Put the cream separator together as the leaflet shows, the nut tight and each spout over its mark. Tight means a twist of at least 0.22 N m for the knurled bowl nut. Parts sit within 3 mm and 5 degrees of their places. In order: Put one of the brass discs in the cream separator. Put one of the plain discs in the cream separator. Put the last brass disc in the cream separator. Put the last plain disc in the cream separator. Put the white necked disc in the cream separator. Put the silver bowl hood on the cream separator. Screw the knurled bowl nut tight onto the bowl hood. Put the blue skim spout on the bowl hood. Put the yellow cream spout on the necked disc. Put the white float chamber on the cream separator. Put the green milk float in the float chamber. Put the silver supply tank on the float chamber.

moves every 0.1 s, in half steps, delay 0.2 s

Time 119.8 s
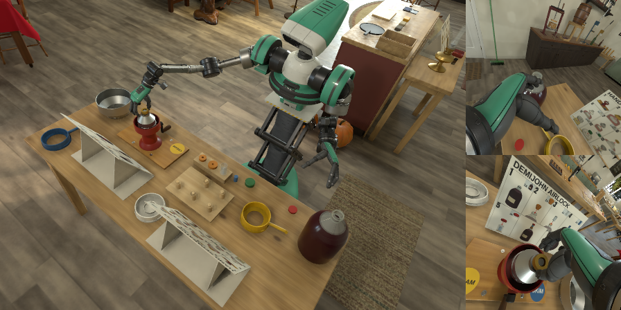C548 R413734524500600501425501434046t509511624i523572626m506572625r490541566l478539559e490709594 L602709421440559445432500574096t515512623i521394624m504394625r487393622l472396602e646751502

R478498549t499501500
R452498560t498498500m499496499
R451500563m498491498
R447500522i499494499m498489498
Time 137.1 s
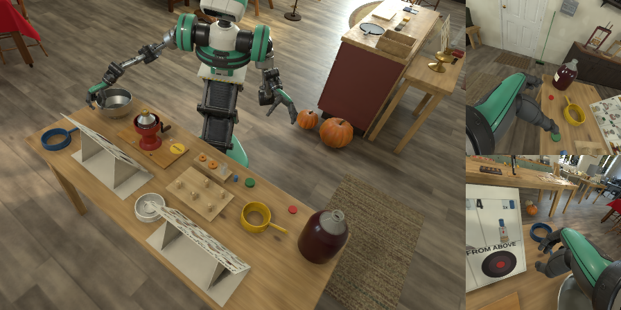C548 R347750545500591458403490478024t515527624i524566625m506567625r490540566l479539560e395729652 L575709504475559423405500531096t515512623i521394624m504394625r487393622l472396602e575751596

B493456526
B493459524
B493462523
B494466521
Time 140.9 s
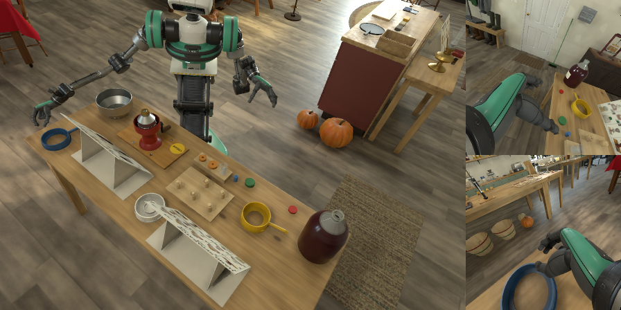C548 R274773532495567426400500506024t515527624i524566625m506567625r490540566l479539560e357735631 L556709528489559420401500514096t515512623i521394624m504394625r487393622l472396602e538751620

R500554466
R499552471
R500548483
R501542494
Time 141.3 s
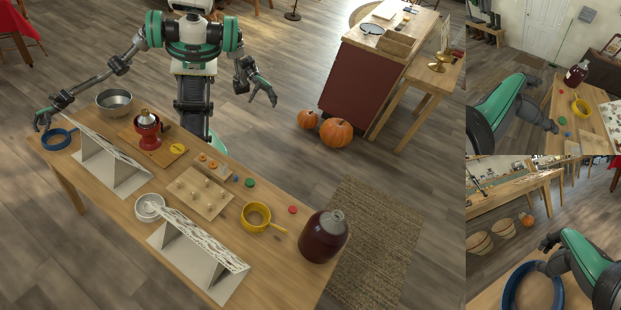C548 R274781526496567426400500506024t515527624i524566625m506567625r490540566l479539560e358734624 L556709528489559420401500514096t515512623i521394624m504394625r487393622l472396602e538751620

R501526502
R501510502
hold
Rt500503500i500498500m500497500
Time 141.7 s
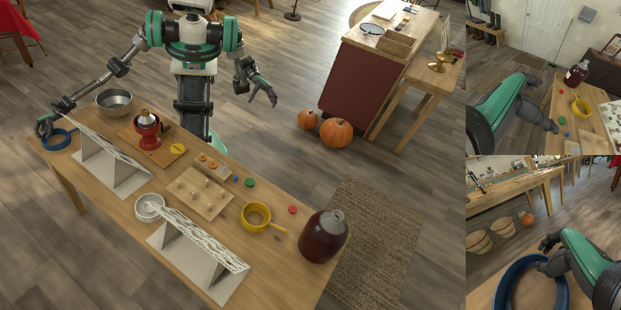C548 R274788525495567426400500506024t515527624i524566625m506567625r490540566l479539560e359733617 L556709528489559420401500514096t515512623i521394624m504394625r487393622l472396602e538751620

Rt500505500i500496500m500495500
Rt500505500m500495500
Rt500504500i500496500m500495500
Rt500504500i500496500m500495500
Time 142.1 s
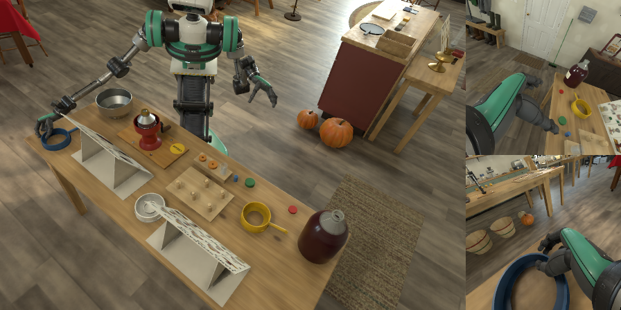C548 R275788525495567426400500506018t515530624i524564625m506563625r490540566l479539560e359733617 L556709528489559420401500514096t515512623i521394624m504394625r487393622l472396602e538751620

Rt500504500i500496500m500495500
Rt500504500i500496500m500494500
Rt500504500i500496500m500494500
Rt500504500i500496500m500494499
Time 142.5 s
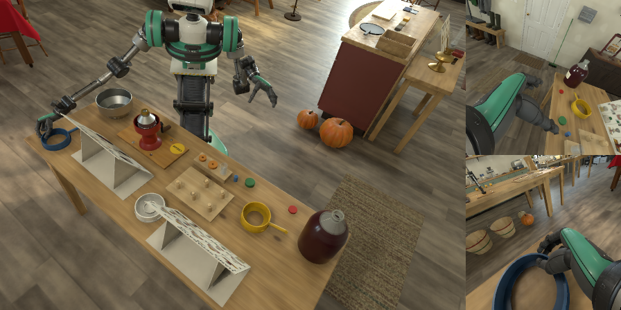C548 R275788525495567426400500506008t515535624i524559625m506557626r490540566l479539560e359733617 L556709528489559420401500514096t515512623i521394624m504394625r487393622l472396602e538751620

Rt500504500i500495500m500496499
Rt500499500i500495500m500499499
Rt500502499i499499500m500498499
Rt501514495i498496498m499493496r500500498l500500499
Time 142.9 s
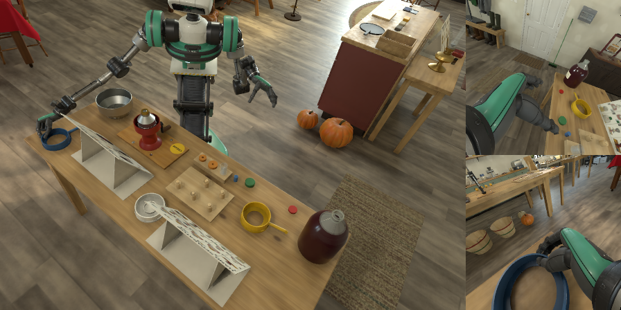C548 R275788525495567426400500506001t515538625i524554625m506553626r490540566l479539560e359733617 L556709528489559420401500514096t515512623i521394624m504394625r487393622l472396602e538751620

Rt503526489i497491495m499488494r500500497l501500497
Rt504533484i497487494m498484491
Rt504531485r500500497l501501497
Ri497487494m497483490r500500497l501500497
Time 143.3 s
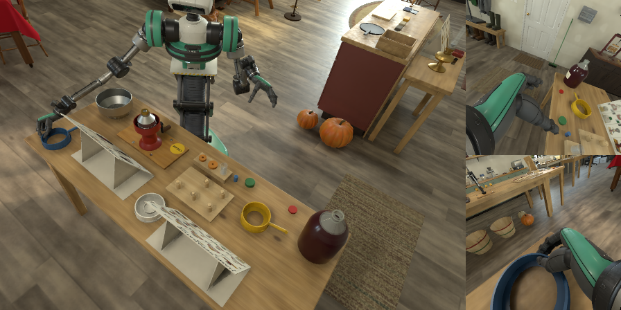C548 R275788525495567426400500506000t515540624i523552625m507553626r490540564l479539558e359733617 L556709528489559420401500514096t515512623i521394624m504394625r487393622l472396602e538751620

Rr500500497l500500498
Rr500500497l500500498
R498496501
R498478501r500501497l500501498
